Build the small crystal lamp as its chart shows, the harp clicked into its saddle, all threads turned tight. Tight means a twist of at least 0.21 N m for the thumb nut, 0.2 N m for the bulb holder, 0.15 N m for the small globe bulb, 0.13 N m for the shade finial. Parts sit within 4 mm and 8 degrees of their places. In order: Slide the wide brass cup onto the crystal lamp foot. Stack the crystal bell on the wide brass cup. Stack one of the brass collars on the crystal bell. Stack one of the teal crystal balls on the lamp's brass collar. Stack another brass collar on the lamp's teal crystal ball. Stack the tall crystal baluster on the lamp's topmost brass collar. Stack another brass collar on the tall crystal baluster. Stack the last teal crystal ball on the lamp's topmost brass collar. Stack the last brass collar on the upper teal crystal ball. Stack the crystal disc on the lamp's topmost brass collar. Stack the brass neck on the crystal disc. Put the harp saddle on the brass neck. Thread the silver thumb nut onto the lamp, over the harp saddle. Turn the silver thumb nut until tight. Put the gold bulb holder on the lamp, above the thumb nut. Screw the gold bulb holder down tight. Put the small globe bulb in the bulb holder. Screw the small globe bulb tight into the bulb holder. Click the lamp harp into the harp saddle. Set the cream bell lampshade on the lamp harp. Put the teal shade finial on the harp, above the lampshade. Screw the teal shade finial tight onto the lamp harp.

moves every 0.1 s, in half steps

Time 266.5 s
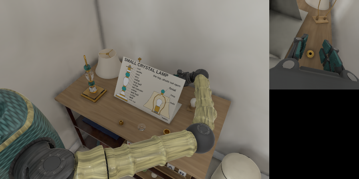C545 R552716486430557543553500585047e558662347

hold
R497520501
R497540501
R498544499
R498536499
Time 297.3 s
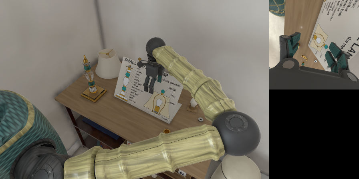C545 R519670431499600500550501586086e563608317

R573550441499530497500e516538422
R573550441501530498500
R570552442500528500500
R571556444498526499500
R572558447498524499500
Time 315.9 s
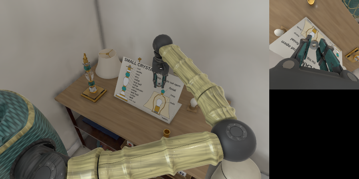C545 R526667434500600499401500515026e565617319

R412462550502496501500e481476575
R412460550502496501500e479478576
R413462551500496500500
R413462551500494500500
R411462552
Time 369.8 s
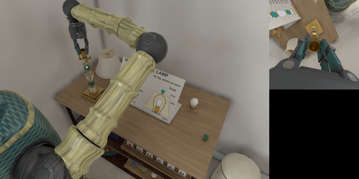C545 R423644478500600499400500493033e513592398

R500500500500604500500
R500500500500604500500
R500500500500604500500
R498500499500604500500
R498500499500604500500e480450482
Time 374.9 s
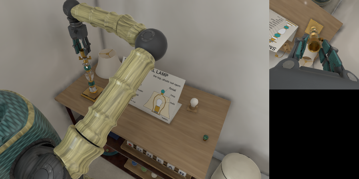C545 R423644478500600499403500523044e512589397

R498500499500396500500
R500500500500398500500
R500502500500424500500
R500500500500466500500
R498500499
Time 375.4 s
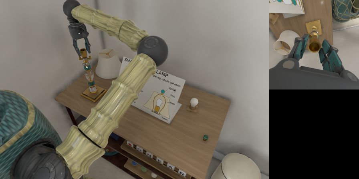C545 R423644478500600499413500451044e514597400

R498500499500500500481
R500500500
hold
hold
hold
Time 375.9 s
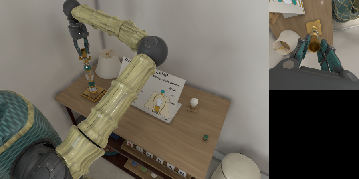C545 R423644478500600499413500451033e514597400

R500500500501528498500
R500500500501570498490
R500500500500596500500
R500500500500604500500
R500500500498604499500
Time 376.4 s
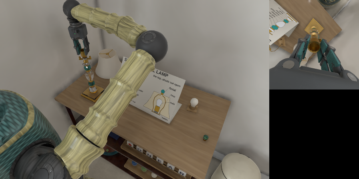C545 R423644478500600500403500523033e512590398

R500500500498604499500
R500500500500604500500
R500500500498604499500
R498500499498604499500
R498500499498604499500e475448482
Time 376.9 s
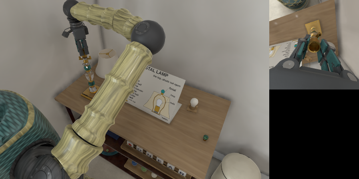C545 R423644478499600500466500594033e509579394

R498500499498604499500
R498500499498604499500
R498500499498602499500
R498500499498604499500
R497500501498604499500
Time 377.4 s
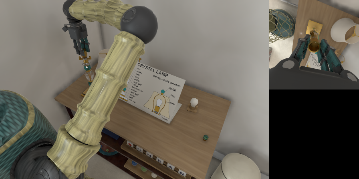C545 R423645478500600500560500580033e501565389

R497500501498604499500
R497500501498604499500e455448482
R498500499500604500500
R498500499500604500500
R497500501500604500500e446452480
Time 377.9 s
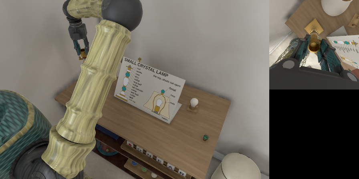C545 R423645478500600500600500494033e489552384

R497500501500604500500
R498500499500604500500e435452479
R498500499500602500500
R498500499500602500500
R498500499500576500500
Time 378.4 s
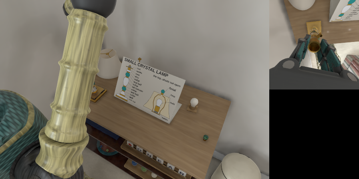C545 R423645478500600500552500415033e472540379

R498500499501534498500
hold
hold
R498500499500498500511
hold
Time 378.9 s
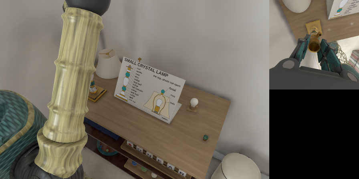C545 R423645478500600500545500411040e469538378

hold
hold
R500500500500490500500
R500500500500456500500e525514507
R500500500500420500500
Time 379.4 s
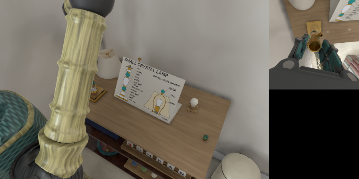C545 R423645478500600500558500419044e472539379

R502500501500406500500
R502500501500404500500
R499500502500404500500e557542519
R498500499500404500500
R500500500500402500500
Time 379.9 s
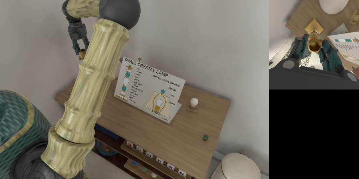C545 R423644478500600500600500505044e488551384

R502500501500402500500
R500500500500404500500e540546518
R498500499500404500500
R498500499500404500500
R500500500500404500500
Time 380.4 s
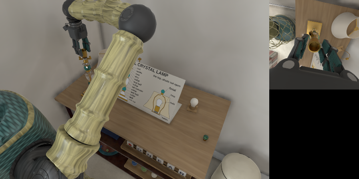C545 R423644478500600500556500583044e500564388

R500502500500404500500
R498500499498412499500
R500500500498448499500
hold
hold
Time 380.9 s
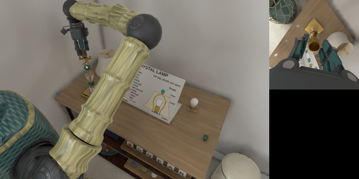C545 R423645478500600499508501600044e505573392

R498500499500500500481
hold
hold
hold
R500500500500512500500e495488496
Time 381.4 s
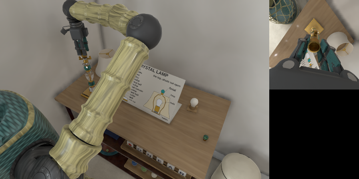C545 R423645478500600499509501600033e505573392

R500500500500550500500
R500500500500590500500
R500500500500606500500
R498500499500608500500
R498500499500608500500e454444479
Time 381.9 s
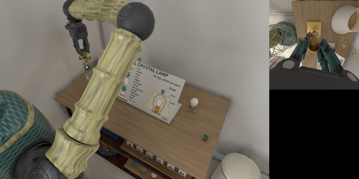C545 R423645478500600500582501557033e499562388

R498500499500608500500
R498500499498608499500
R498500499498608499500
R498500499500608500500e437448478
R498502499500604500500
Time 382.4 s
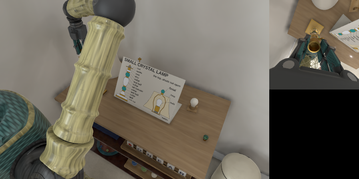C545 R423645478500600500592500460033e484548382

R498500499500590500500e461474489
R498500499500578500500e480488495
R500500500500572500500e493496501
R500500500500566500500e496498500
R498500499500538500500
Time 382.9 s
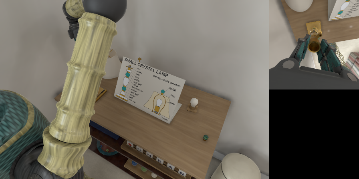C545 R423645478500600500548500412034e479544380

R498500499500514500500
hold
hold
R500500500500502500518
hold
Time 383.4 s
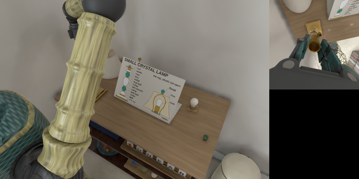C545 R423645478500600500546500411036e478543380

hold
hold
hold
hold
R498478499
R500456500
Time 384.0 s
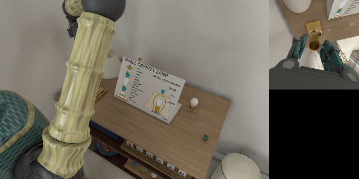C545 R423642478500600500546500411051e478543380

R510442502
R527442503500500500503
R557460510
R581482515
R597496518
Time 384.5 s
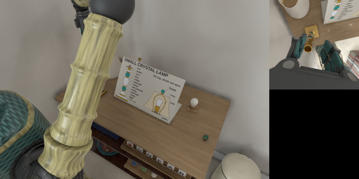C545 R437631480500600500546500411054e484542375

R604498518498500499503
R604498517
R602498518
R605500515
R605504510501502498504
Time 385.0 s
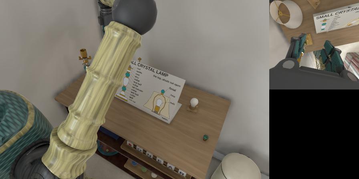C545 R466631484500600499546499411060e498548372

R604508508
R604510503
R604516499500500500500
R605520497
R603524492500502500500
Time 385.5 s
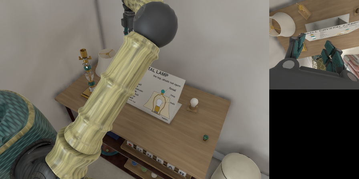C545 R495635484499600499545500411061e511555368

R600528488
R600530484501502498500
R599532481501504498500e538518475
R598534478
R595534479
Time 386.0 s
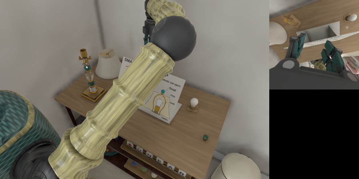C545 R522644479500600500543500410061e523561362

R597534480500502500500
R597534480
R598534478501502498500
R596536478501504498500
R594538477
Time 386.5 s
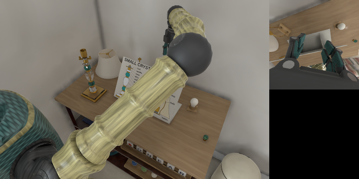C545 R549654472499600500541500409061e534570356

R591546473498502499500
R585552468
R576560462501502498500
R567564458
R560570455500502500500
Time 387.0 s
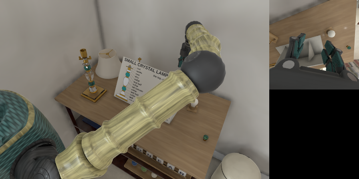C545 R570670462499600500540500408061e543580350

R551576451
R541580448
R534582445501502498500e524524467
R532582444
R528576449
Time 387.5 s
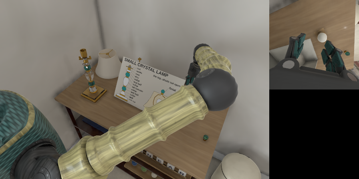C545 R580691449500600500538500408061e551589341

R525568454
R517552466
R513534477
R505514489
hold
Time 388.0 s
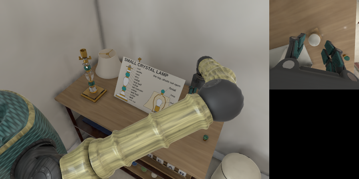C545 R585703441500600500538500408061e554594337

R497498501
hold
R497502501
R500514500
R500528500
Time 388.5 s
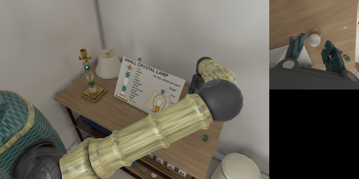C545 R585705441500600500538500408061e555594337

R500538500
R500542500500502500500
R500536500
R500526500
R498514499
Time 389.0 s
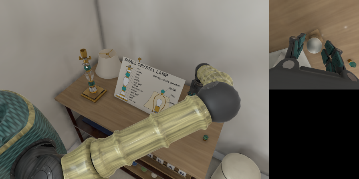C545 R585715441499600500537500407061e556599339

R498506499
hold
hold
R500498500500500500477
hold
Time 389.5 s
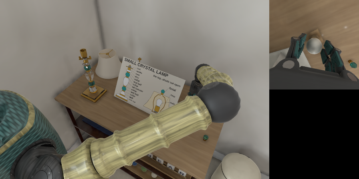C545 R585715441500600500537500407057e556600340

hold
hold
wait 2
R499476502
R497450501
R494420504500498500500
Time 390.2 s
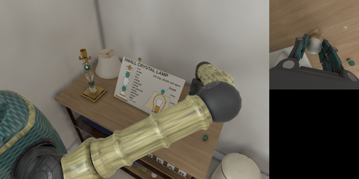C545 R585710441500600500537500407042e555597338

R489406510498494499500
R478400525498488499500
R465404539500484500500
R457408546500480500500
R455410550498478499500
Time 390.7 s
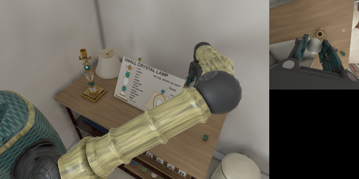C545 R578685448500600500548500413042e551587339

R454412549498478499500
R447412549499476502500
R438418544499470502500
R430424539500464500500e472466523
R419432534500460500500e473464516
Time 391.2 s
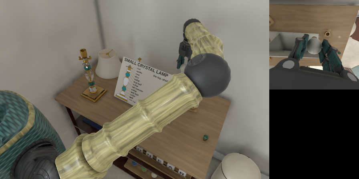C545 R563662461500600499570499429042e543578346

R410438529500456500500
R403450524500452500500
R400458518499450502500
R395464514499448502500
R394468511501448503500
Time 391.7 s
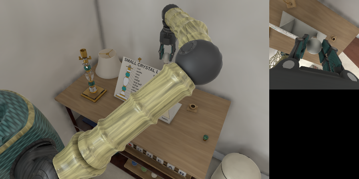C545 R537648467501600499594499467042e538571349

R392472510499446502500
R392472510500446500500
R392472510500446500500
R392470510499446502500
R393472509499446502500
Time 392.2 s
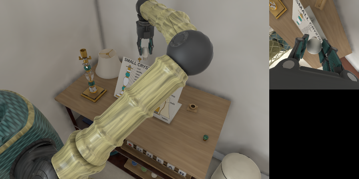C545 R508640471501600499598499518042e532567354

R395472509499446502500
R393472509499448502500
R392472510499448502500
R390476510500448500500
R391478508500448500500
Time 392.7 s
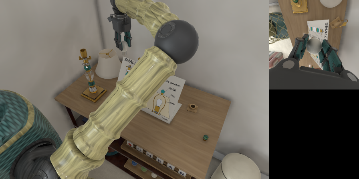C545 R478633474501600499577500564042e525564364

R391478508499448502500
R391478508501450503500
R390480505501452503500
R391480503500452500500
R397482504500454500500
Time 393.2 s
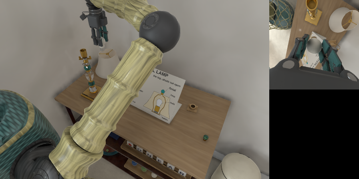C545 R448627475501600500539500592042e514563375

R407486506500458500500
R430490504499468502500
R453492503499480502500
R478494501
R494498499500498500500
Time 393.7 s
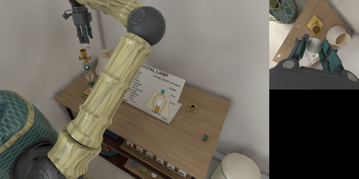C545 R432624477500600499514501599042e506563383

hold
hold
R481500503
R463500505
R458502505
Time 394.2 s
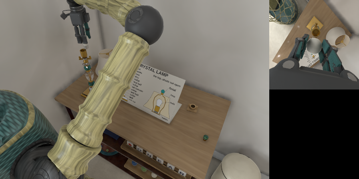C545 R428625477500600499514501599042e504563385

R465506504502500501500
R481514503
R496518500
R500518500
R498512499e497498501
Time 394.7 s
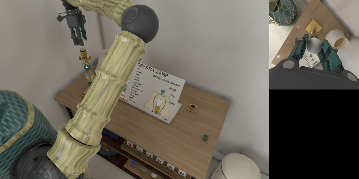C545 R423628478500600500514500599042e502564387

R498506499
hold
hold
hold
hold
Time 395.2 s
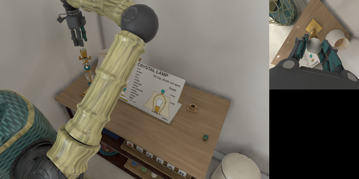C545 R423629478500600500514500599042e502563387

R500504500
R500510500
R500512500
R500510500
hold
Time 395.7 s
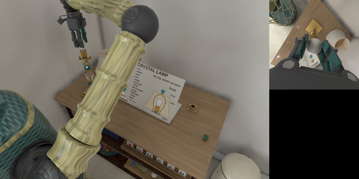C545 R423631478500600500514500599043e502564388

R500502500
hold
hold
R500502500500542500500
R500502500500584500500
R500502500501600498500
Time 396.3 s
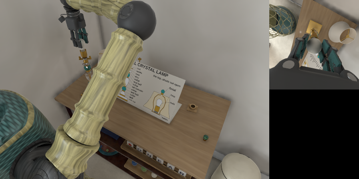C545 R423631478500600500552500586042e500561386

R500502500500600500500e458450477
R500502500500600500500
R498502499501600498500
R498502499498598499500
R500502500498598499500
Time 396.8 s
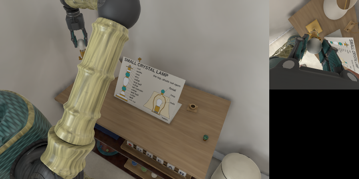C545 R423631478500600500600500508042e488548380

R500502500500600500500e440452477
R498502499501600498500
R498502499499600497500
R498502499498598499500
R498502499500598500500e423464481
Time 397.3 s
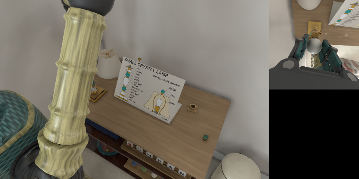C545 R423631478499600500571500430042e472537374

R498502499499592497500
R497502501499558497500
hold
R500500500500502500500
hold
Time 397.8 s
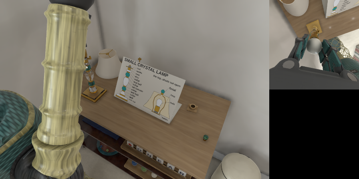C545 R423631478500600500534500406042e461532372

R498500499498500499511
hold
R500500500500498500500
R500500500
R500500500500492500500
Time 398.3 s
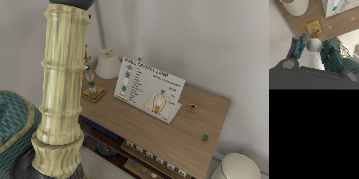C545 R423632478500600500535500406054e461532372

R500500500500456500500
R500500500500414500500
R502500501500396500500e572536521
R502500501500394500500
R497500501500394500500
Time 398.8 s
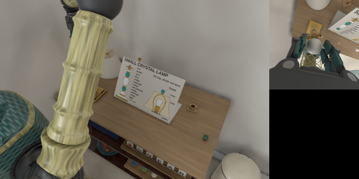C545 R423632478500600500593500463054e477540376

R498500499500392500500e564544524
R500500500500394500500
R498500499500394500500
R498500499500394500500
R502500501500394500500
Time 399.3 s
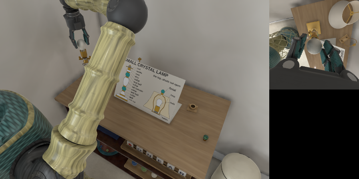C545 R423631478500600500580500560054e493553382

R500500500500394500500e538548524
R500500500500394500500
R497500501500394500500
R500502500498394499500
R500502500498392499500
